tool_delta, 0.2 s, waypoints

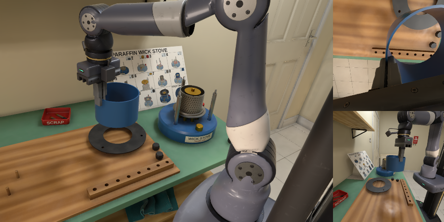R -154 361 627, -1 100 -1, 60 1 80, 2. Base. Camera 650, 5 51 86, 99 -10 0

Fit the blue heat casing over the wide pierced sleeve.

R498549485499500513498 B500500500
